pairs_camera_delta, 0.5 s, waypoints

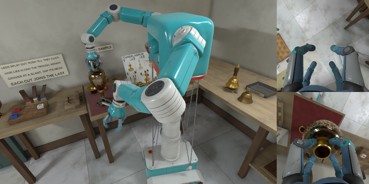R -318 -176 1131, 8 85 53, -100 4 9, 46, tips 0 -29 122, 29 0 122, 0 30 122, -31 0 122. L -124 162 765, -26 84 48, -53 -54 65, 56, tips 0 35 123, 34 0 123, 0 -34 123, -34 0 123. Base. Camera 735, -9 -84 -53

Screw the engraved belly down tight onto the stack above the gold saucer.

R: position x=+0 y=+0 z=+1 rotation rx=-5.0 ry=-53.4 rz=-33.2 grip=+2 thumb thumb_x=+0 thumb_y=+0 thumb_z=+0 index index_x=+0 index_y=+0 index_z=+0 middle middle_x=+0 middle_y=+0 middle_z=+0 ring ring_x=+0 ring_y=+0 ring_z=+0 | L: position x=+0 y=+0 z=+0 rotation rx=+0.0 ry=-0.1 rz=+0.2 grip=+1 thumb thumb_x=+0 thumb_y=+0 thumb_z=+0 index index_x=+0 index_y=+0 index_z=+0 middle middle_x=+0 middle_y=+0 middle_z=+0 ring ring_x=+0 ring_y=+0 ring_z=+0
